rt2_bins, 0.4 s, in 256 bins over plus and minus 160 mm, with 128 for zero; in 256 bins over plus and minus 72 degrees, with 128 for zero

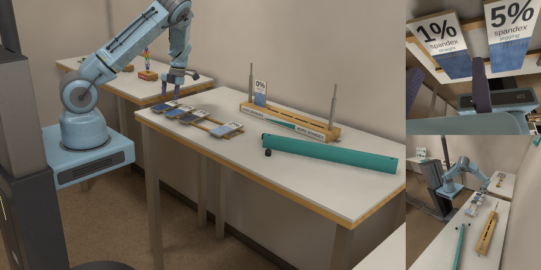R 511 98 61, -18 -2 -98, 7 -100 1, 66. Base. Camera -458 -1183 616, 60 68 -41, 75 -66 0

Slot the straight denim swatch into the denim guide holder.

0 127 129 128 128 129 128 22 128 128 128
